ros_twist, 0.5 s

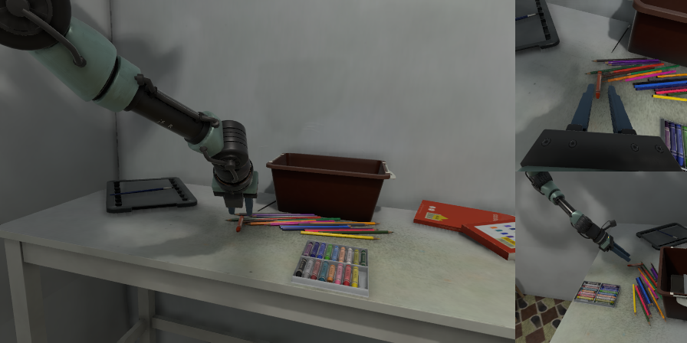R 335 336 915, 40 62 -67, 84 -54 0, 26. Camera 27 -298 1154, 47 86 -21, 88 -47 4

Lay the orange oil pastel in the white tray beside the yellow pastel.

twist: {linear: {x: -0.001, y: 0.017, z: -0.017}, angular: {x: 0.00, y: 0.00, z: 0.00}}
gripper: {position: 0.026}
